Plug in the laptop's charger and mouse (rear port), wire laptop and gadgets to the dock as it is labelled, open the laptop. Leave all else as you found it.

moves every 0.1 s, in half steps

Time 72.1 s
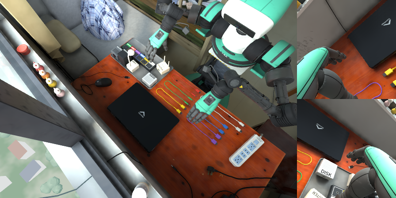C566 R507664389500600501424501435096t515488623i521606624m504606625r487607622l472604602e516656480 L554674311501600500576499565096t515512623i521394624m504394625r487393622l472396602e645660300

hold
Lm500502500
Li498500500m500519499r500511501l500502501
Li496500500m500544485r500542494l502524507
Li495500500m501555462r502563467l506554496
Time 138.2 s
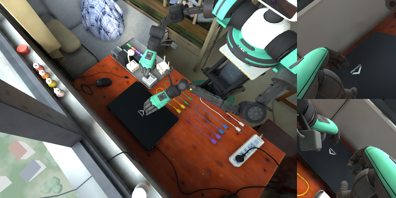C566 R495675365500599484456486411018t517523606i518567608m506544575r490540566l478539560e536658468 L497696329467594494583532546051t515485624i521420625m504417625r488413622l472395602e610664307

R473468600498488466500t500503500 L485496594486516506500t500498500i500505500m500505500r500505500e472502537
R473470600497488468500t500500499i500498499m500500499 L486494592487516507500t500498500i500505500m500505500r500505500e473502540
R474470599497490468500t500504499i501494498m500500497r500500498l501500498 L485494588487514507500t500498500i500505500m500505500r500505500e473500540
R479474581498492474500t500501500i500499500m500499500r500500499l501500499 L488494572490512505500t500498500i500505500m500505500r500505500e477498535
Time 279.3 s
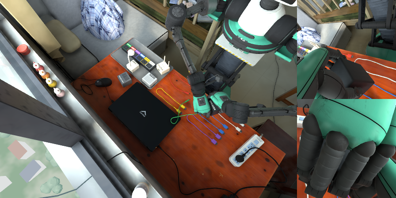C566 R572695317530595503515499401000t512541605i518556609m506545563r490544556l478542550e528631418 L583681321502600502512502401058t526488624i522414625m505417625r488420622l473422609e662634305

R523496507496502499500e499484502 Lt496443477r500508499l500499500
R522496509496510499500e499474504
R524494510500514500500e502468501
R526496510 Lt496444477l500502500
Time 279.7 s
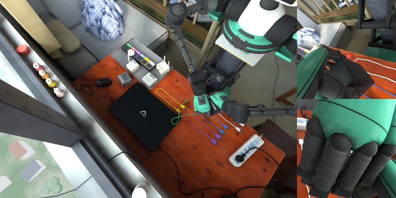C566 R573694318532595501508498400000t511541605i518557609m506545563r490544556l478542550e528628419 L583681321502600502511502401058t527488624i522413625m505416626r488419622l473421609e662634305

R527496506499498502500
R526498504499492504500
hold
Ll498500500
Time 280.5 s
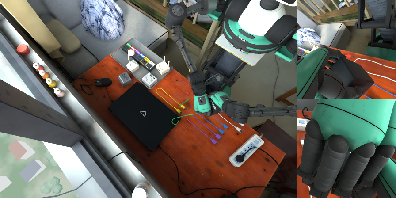C566 R573694318533594502510498401000t511541605i518556609m506545563r490544556l478542550e528629419 L582681321501600502511502401058t527488624i522413625m504416626r488420622l473421609e662634305

R492500500t500499500i500501500
R497500501t500499499i500502499
Rt500498499i500502499
Rt500497500i500502500
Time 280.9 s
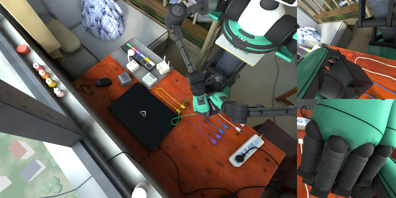C566 R572694317532595501510498401000t510539604i518560609m506545563r490544556l478542550e528630419 L582681320500600502511502401058t525488624i521414625m504416626r487419622l473421609e662634305

Rt503489501i499507499m500499504r500498503l501498502
Rt506488503m500499506r500499503l501498505
Rt508489502m500500506r500498506
R495496503t508491501m500500506r500499503l500499506
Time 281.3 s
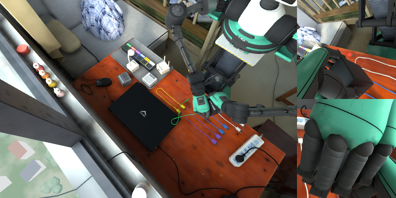C566 R571694317532595502511498401012t515528606i517566608m506544569r490541561l478540555e528629419 L582681320500600501511501401058t525488624i521414625m504416626r487419622l473420609e662634305

R475488501500500500500t507490500i500503499m500500505
R445484502501502498500t506491501i500502500m500499504r500500502l500500504
R413492511502504494500t502495500
R395508520502504488500t497503500r500500502l501500501e485532535
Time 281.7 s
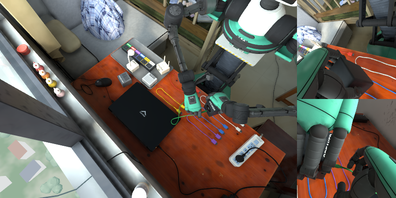C566 R561692318534594502510499400022t522519606i517569608m506543573r490541563l478539559e526632423 L581681320500600501512501401058t525488624i521414625m503417626r487420622l472421609e662634305

R398524533503504484500t496505500m500500501r500500502
R420538548503504482500t497505500
R469554566502504482500t498503500
R509562572501504484500r500499501 Lt499444476
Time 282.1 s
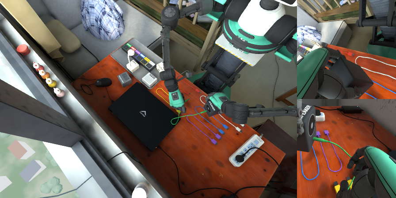C566 R546702329547588502506499400016t517525606i517569608m506543574r490541565l479539559e522641433 L581681320500600501512501401058t525488624i521414625m503417626r487420622l472421609e662634305

R525552560502504488500
R520534542502502492500r500499501e494510534
R512516521502500494500
R506506506501500498500
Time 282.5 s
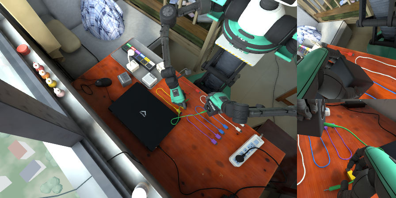C566 R550708337552586503505500400016t517525606i517569608m506543574r490540566l479539559e521645441 L581681320500600501513501401058t526488624i521414625m503417626r487420622l472421609e662634305

hold
R500498500
hold
Rt500501500i500499500
R501500503499494502500t501503500
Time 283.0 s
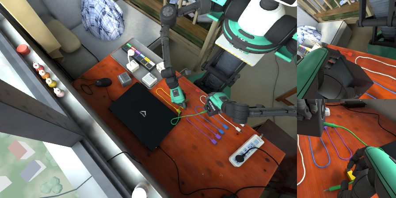C566 R550708336551586503505500400015t517526606i517568608m506543574r490540566l479539559e521645441 L581681320500600501512501401058t526488624i521414625m503417626r487420622l472421609e662634305

R505502506498488506500t501510497i501490496m500500498r500500499l500500499
R506504508497480510500t500502500i500497500m499500500r499500500l500500501
R508506509496472513500t500504498i501495498m500500499l500500499
R510506509495468515500t500495502i500502502m500500501r500500501l500500501
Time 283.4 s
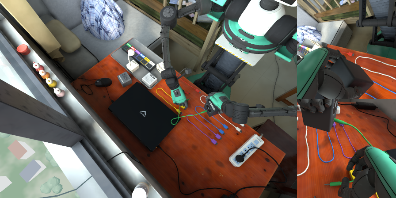C566 R551709338544590508521498402007t517531605i518562606m506543573r490540566l479539559e521646439 L581681320500600501512501401058t526488624i521414625m503417626r487420622l472421609e662634305

R512506510495468515500t500499500i500499500
R509506511495468515500t501507498i501491497m500500499r500501498l500500499
R507508511495468515500t500501500i500500501m500500501r500501500l501500500
R509510511495468515500t500499501e503496484
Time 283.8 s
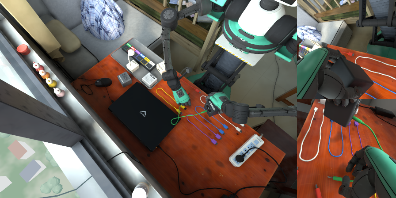C566 R552711341531594513544498410004t518533605i518560607m506543574r490541565l479539559e522647437 L581681320500600501512501401058t526488624i521414625m503417626r487420622l472421609e662634305

R511512512496470513500r500500501e503494484
R507518511496476511500
R506524508498482508500
R503524505499490504500
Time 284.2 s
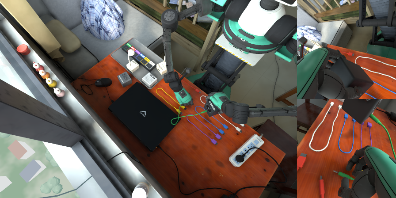C566 R553716343522596515558500418008t517530606i518563608m506543575r490541566l479539560e523647434 L581681320500600501512501401058t526488624i521414625m503417626r487420622l472421609e662634305

R500518500
R500512500
R502510501
R502506501
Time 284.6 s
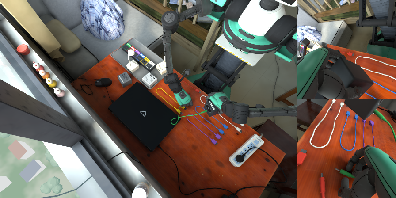C566 R553718343522596515558500419008t517530606i518563608m506543575r490541566l479539560e524649434 L581681320500600501512501401058t526488624i521414625m503417626r487420622l472421609e662634305

R500504500
hold
hold
R500500500
R500502500
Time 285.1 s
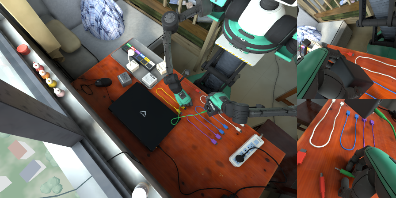C566 R553719342522596515558500419008t517530606i518563608m506543575r490541566l479539560e524649433 L581681320500600501512501401058t526488624i521414625m503417626r487420622l472421609e662634305

Rr500499500
hold
R499502502
hold
R499502502502500501500t500503500i500497499
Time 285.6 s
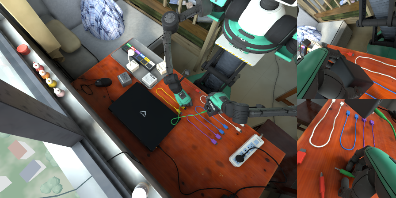C566 R553719342521597515558500419008t517530606i518563608m506543575r490540566l479539560e524649433 L581681320500600501512501401058t526488624i521414625m503417626r487420622l472421609e662634305

R500502500503500503500t500505500i500495500
Ri500495500
R500502500504500501500t500503500i500495500r500501500
Ri501495500
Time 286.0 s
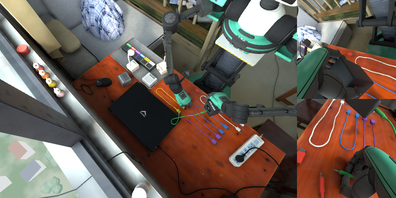C566 R553719342520597516558502419000t517535606i518557608m506543575r490540566l479539560e524649433 L581681320500600501512501401058t526488624i521414625m503417626r487420622l472421609e662634305

Rt500502500i501495500
Rt501503498i501495497m500500499
Rt502515490i503485489m500500497r500500498l500500498
Rt504525481i506477480r500500497l500500497
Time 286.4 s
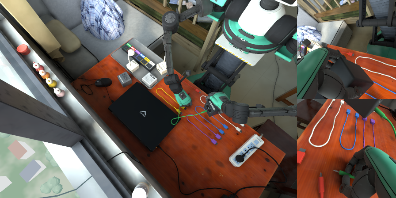C566 R553719342520597516558502419000t518537606i519554607m506543573r490540565l479539559e524649432 L581681320500600501512501401058t526488624i521414625m503417626r487420622l472421609e662634305

Rt504527479i506476479m500500497
Rt504528478i506474478m500500497r500500497l501500497
Rm500500497r500500497
Ri507473477m500500497l501501498
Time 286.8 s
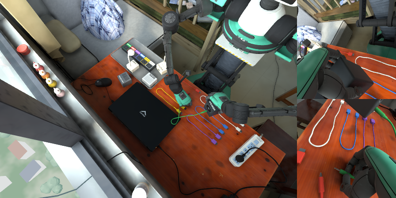C566 R553719342520597517558502419000t518538605i519555607m506543569r490540561l479539555e524649432 L581681320500600501512501401058t526488624i521414625m503417626r487420622l472421609e662634305

Rm500500497r500500497l500500498
hold
Rm500500497r500501497l500500498
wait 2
Rt504525481i506474479m500501498r500501498l500501498
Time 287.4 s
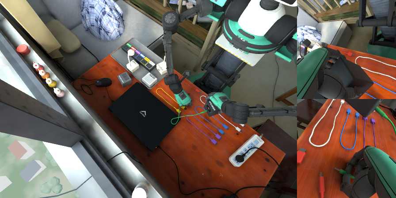C566 R553719342520597517558502419000t518539605i519555607m507543565r490541558l479540553e524649432 L581681320500600501512501401058t526488624i521414625m503417626r487420622l472421609e662634305

R501500503t503521485i505477483m500501498e501512503
Rt503519487i505479485r500501499e506532508
Rm500501499r499502499l500501499e512546510
Rt504523483i506477482e516552509
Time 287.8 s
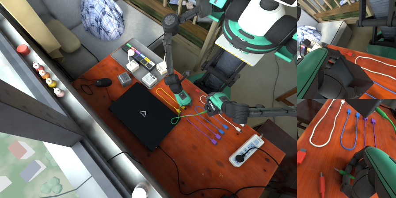C566 R553719342520597517558502419000t518538606i519554608m507545563r490542556l478541551e525654434 L581681320500600501512501401058t526488624i521414625m503417626r487420622l472421609e662634305

Rt504525480i506475479l500501500e519552508
Rt504525481i506476480e522552505
R502502501i506475479e527552502
Rt505527477i507473476e529550501
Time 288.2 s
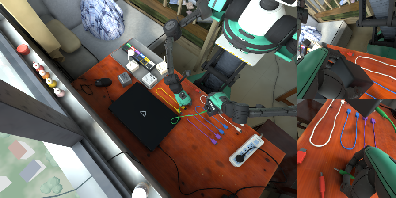C566 R553719342520597517558502419000t518538606i519554608m507545563r490543555l478542551e530665435 L581681320500600501512501401058t526488624i521414625m503417626r487420622l472421609e662634305

Re532550497
Rt505527478e535550494
R499502502e527538494
hold
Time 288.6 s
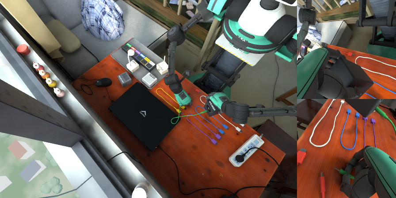C566 R553719342520597516558502419000t518538605i519554608m507545563r490543556l478542551e536675435 L581681320500600501512501401058t526488624i521414625m503417626r487420622l472421609e662634305

hold
hold
Lt499444476r500508499
R501490503
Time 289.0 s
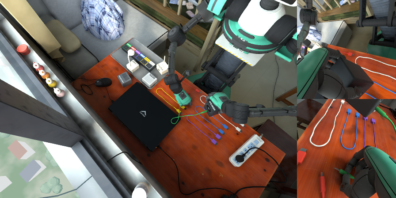C566 R553719342520597517558502419000t518538605i519554608m507545563r490543556l478542551e536675435 L581681320500600501512501401058t526488624i521414625m503417626r487420622l472421609e662634305

R499466502499498502500
R496440507494496506500t504526479i507474477
R488426517483494514500t503523483i506477481m500500499r500501499l500501499
R482428526477492520500t503519487i505480485m500501498r500501498
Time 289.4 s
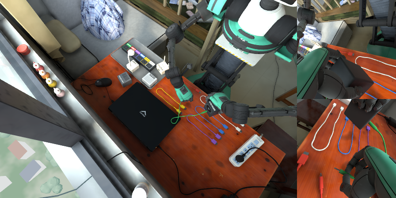C566 R550707344513599509560500420000t518538606i519554608m507545562r490544555l478542550e533673438 L581681320500600501512501401058t527488624i520414625m503417626r486421622l472421609e662634305

R480442529474492523500t502515490i504483489l500501499
R480456529474490523500t502514491i504484490 L494494506500498500500
R480464529474490523500t501513492i503486491m500500501r500500501l501499500 L481490513499494502500
R478466529473490525500m500499501l501499501 L468484522499490502500
